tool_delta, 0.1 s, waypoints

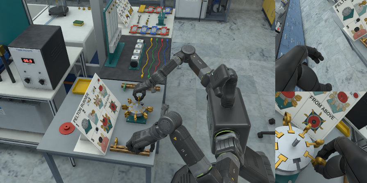R -14 1128 1198, -9 100 3, -99 -9 12, 6, tips 15 35 125, 23 57 125, 7 55 126, -10 43 56, -22 42 51. L 1 869 615, 0 100 0, 99 0 -11, 62, tips 15 -8 124, 24 -85 126, 7 -85 125, -10 -40 66, -21 -39 59. Base. Camera 1210, -1 66 75, 100 2 0

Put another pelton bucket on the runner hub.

R500500492500501501502t500500500i500501500m499502500r500500500l500500500 L501501500500500498501t500500500i500500500m500500500l500500500 B500501500
